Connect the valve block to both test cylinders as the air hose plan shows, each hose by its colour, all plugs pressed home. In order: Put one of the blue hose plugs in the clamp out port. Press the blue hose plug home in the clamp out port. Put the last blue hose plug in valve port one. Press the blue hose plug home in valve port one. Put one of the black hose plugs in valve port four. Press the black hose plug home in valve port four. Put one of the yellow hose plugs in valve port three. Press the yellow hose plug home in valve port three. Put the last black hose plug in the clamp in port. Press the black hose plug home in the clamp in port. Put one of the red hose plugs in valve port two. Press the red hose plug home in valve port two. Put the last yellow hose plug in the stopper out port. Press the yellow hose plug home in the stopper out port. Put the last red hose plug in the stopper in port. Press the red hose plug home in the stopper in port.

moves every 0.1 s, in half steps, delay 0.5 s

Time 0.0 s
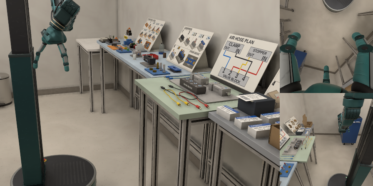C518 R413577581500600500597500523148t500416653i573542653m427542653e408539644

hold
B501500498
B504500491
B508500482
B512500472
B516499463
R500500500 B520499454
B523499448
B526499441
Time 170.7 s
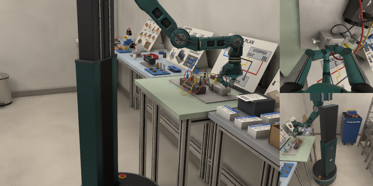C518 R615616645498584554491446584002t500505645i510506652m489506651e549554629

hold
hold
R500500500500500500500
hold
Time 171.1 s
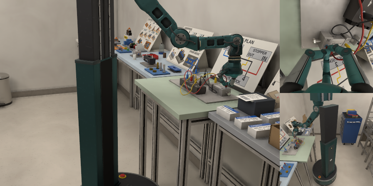C518 R616616645498585552491448585002t500505645i510506652m489506651e549554630

hold
hold
Rt500515487i464479466m535480468
R501502498498500499500t500506494i472484478m527485479
R501504498497502501500t500490503i490494493m510494494
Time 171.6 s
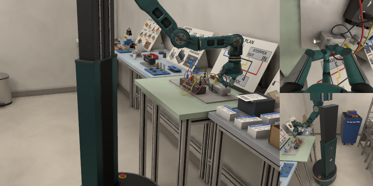C518 R616616645498585553490447584002t500505645i510506652m489506651e549554630

R499506497t500480507i502501500m498501501
Rt500481507i504502500m496502501
R500504500498500499500i505503501m495503501
Ri504502501m496503501
Ri501501501m499501501
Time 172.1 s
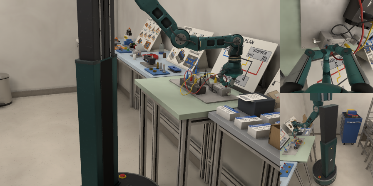C518 R616616644498585552491448585001t500503645i510506652m489506651e549554630

hold
hold
R500498500497500501500
R500494504486500501500
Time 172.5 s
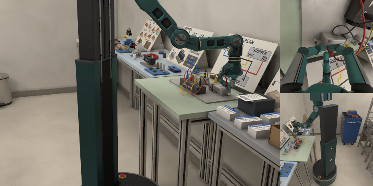C518 R616616644498586551491449585015t500484652i514508652m486508652e549554630

R500488512472500499500
R498486515463500499500
R498484515463500499500
R497484512463500499500
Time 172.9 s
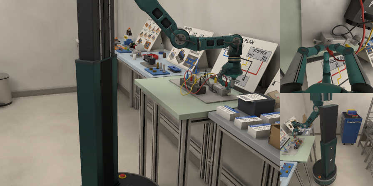C518 R615616644498586551491449586016t500484652i514508653m485508653e549555630

R498484511463500499500
R497486512465500500500
R497488512468500499500
R499492509479500499500
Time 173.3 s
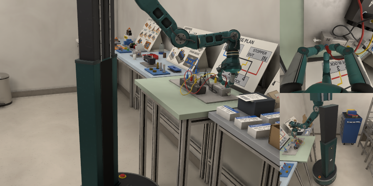C518 R615614646499595530491470595016t500484652i514508653m485508653e549554637

hold
hold
Ri500500499
Rt500502500i497498499m504498499
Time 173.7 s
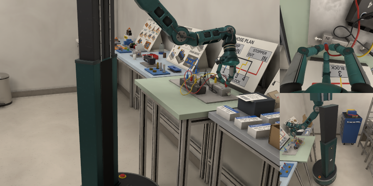C518 R615611648500600505491495599016t500484652i514508653m485508653e549552645

Rt500504500i495497499m505497499
Rt500504500i496498500
Rt500504500i497498500m504498500
Rt500504500i496498500m504498500
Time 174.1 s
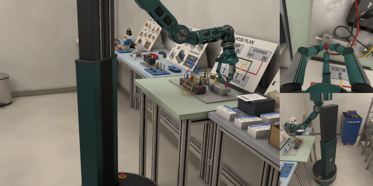C518 R615610648500600502491499600016t500484652i514508653m485508653e550552646

Rt500504500m504498500
Rt500504500i496498500m504497500
Rt500505500i496498500m501500500
Rt500506500i495497500
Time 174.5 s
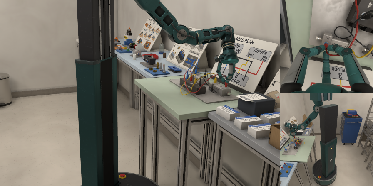C518 R615610648500600502491498600007t500488652i510506652m490506652e550552646

Rt500501499i494497499
R500502500t500508496i491495495m509495495
R500502500t500509495i490494494m510494495
R500504500
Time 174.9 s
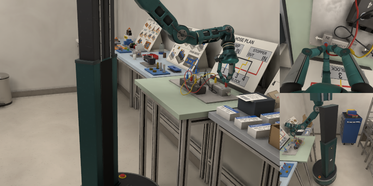C518 R615610648501600502491498600002t500491653i508505653m492505653e550552646

R500510500
R498520499
R499526497
R499530497
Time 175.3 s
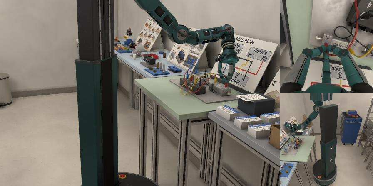C518 R615610648500600502491498600001t500491654i507504654m492505653e550552646

R498526499
hold
R500512500
R500504500
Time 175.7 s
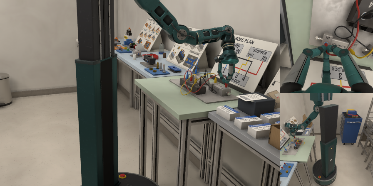C518 R615611648501600502491498600001t500491653i507504654m492505653e550552646

R500500500
R498498499
R498498499
hold
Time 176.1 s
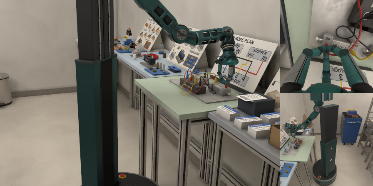C518 R615612648501600502491498600001t500491653i507504654m492505653e550551646

Rt500510496i490494494m511494495
R500500500t500511495i488493493m512493494
hold
Rt500504496i495497495m505497495
